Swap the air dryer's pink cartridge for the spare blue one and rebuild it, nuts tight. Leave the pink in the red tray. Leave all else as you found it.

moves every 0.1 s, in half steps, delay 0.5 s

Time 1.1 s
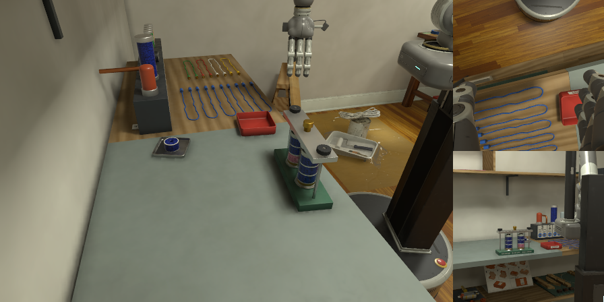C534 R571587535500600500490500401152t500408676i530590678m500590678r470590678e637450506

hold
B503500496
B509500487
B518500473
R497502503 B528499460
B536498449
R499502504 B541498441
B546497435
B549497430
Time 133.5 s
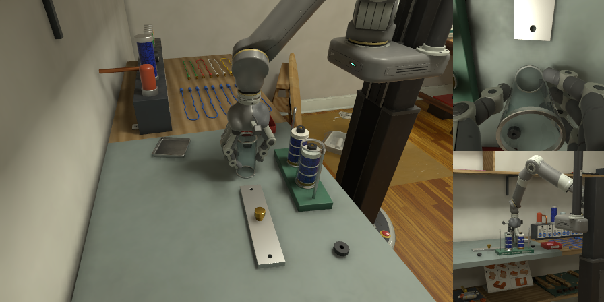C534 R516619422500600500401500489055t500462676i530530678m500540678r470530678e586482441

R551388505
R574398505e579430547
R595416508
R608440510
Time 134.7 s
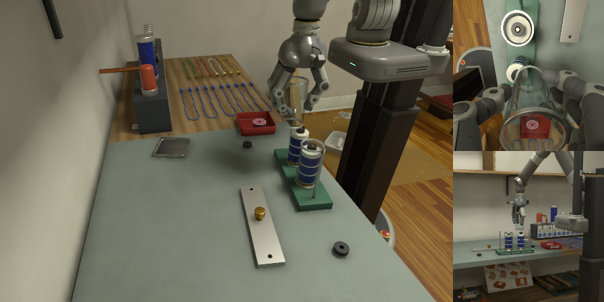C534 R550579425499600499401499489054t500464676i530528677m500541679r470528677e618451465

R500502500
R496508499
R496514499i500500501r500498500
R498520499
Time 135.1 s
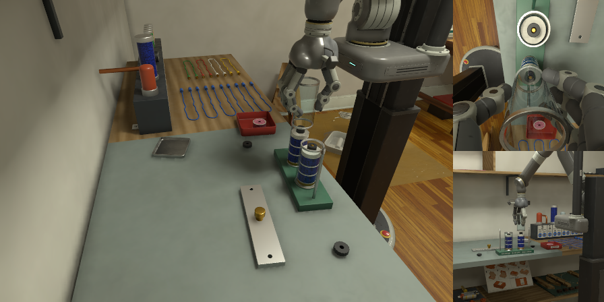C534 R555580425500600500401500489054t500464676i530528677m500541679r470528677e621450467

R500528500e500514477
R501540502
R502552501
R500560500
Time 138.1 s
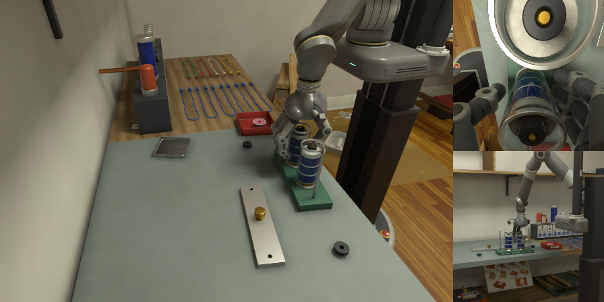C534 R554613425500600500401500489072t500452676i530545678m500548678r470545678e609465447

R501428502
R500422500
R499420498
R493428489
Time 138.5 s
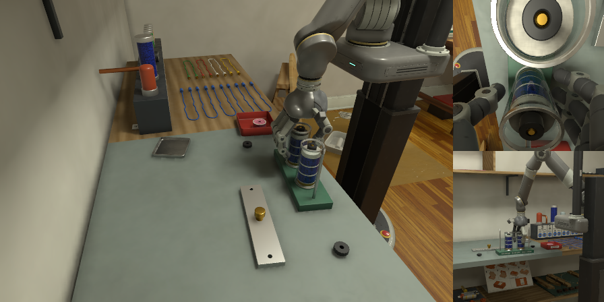C534 R554611425500600500401500489071t500452676i530546678m500546678r470545678e610464448

R483446474
R468470449
R452492422
R443510403
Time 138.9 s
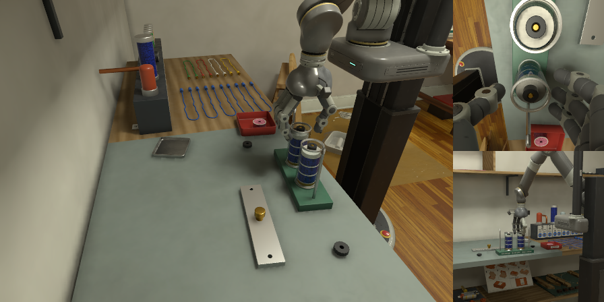C534 R554595425500600499401500489071t500452676i530546678m500546678r470545678e616457456

R438524399e464570421
R438532399
R440540400
R441550404
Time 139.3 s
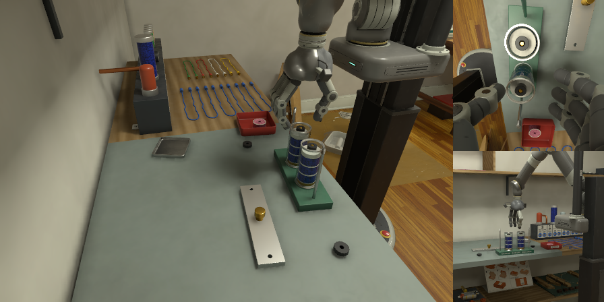C534 R549585417500600500401500489071t500452676i530546678m500546678r470545678e618455459

R442560408
R450572420
R463582440
R475576461
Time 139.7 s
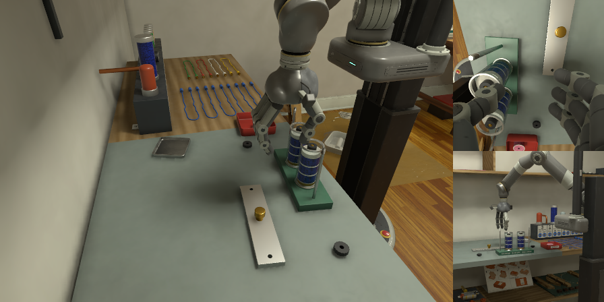C534 R536590395500600501401501489071t500452676i530546678m500546678r470545678e610470442

R488560480
R497536495
R500514500
hold
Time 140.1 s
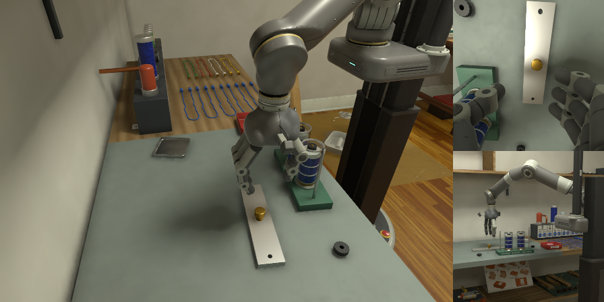C534 R524604376501600502401501488071t500452676i530546678m500546678r470545678e597491430

hold
R500522500
R500546500e499530490
R500556500
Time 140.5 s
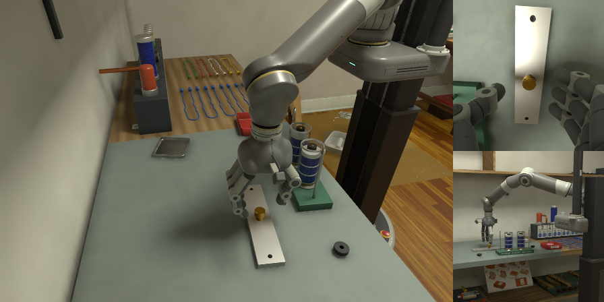C534 R522615372500600501401500488071t500452676i530546678m500546678r470545678e592503427

R499548498
R500534500
R501524502
R500510500
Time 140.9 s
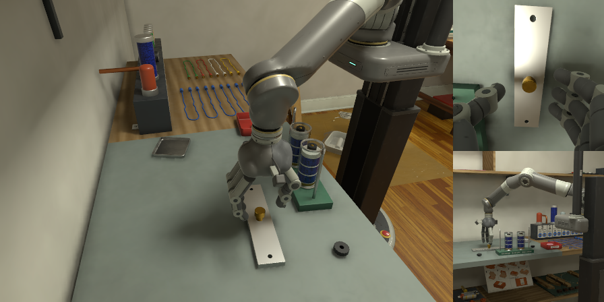C534 R522619372500600500401500489071t500452676i530546678m500546678r470545678e591503427

hold
Rr500501500
hold
Rt500504500i500496500m500496500r500496500
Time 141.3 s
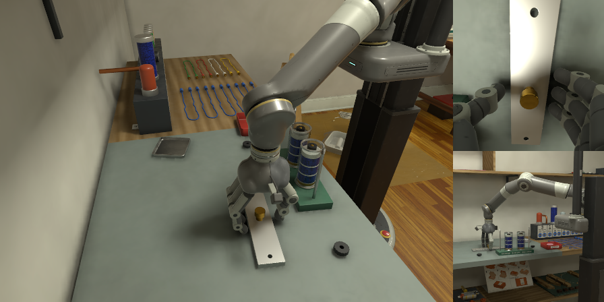C534 R522628372500600500401500489071t500452676i530546678m500546678r470545678e590511425

Rt500512500i500488500m500488500r500488500
Rt500508500i500493500m500493500r500493500
Rt500507499m500496499r500496499
Rt500514496i500494498m500494498r500493498
Rt500524493i500488497m500488497r500488497
R500498500t500525492i500486497m500487497r500487497
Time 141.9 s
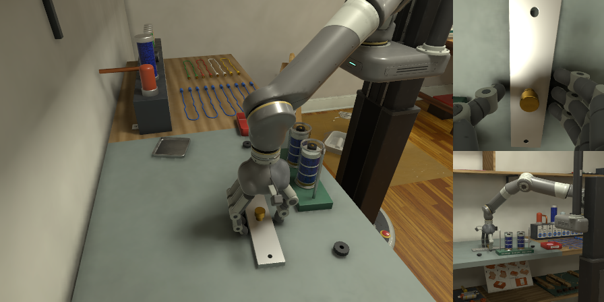C534 R522629372500600500401500489070t500452676i530545678m500546678r470545678e590511425

R500480500t500527492i500484497m500485497r500485497
R501456502r500484497
R502424506
R507400511r500485497
R515388519
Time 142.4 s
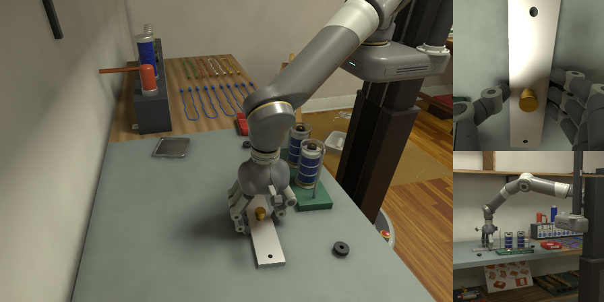C534 R522629372500600500401500489053t500461675i530538678m500538677r470538678e590511425

R527386530e540418525
R537392544
R547402558
R555418572
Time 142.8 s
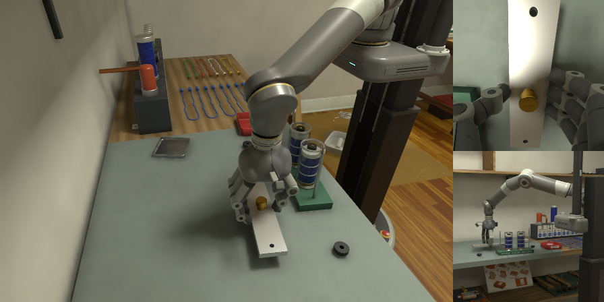C534 R522618373500600500401500489053t500461675i530538678m500538678r470538678e592505426

R563434580
R569450587
R571464589
R566476584
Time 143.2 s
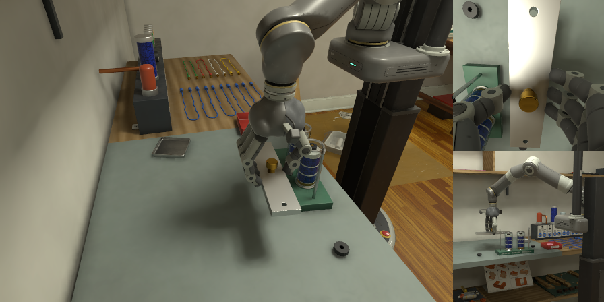C534 R529595380499600499401499489053t500461675i530538678m500538678r470538678e600487432

R560486575e539454554
R544496556
R528502536
R513502517
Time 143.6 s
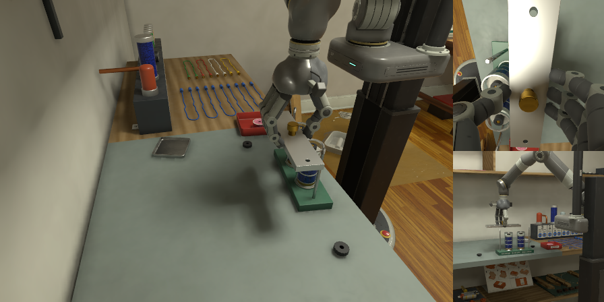C534 R543583398499600499401499489053t500461675i530538678m500538678r470538678e613466445

hold
hold
hold
R500498500
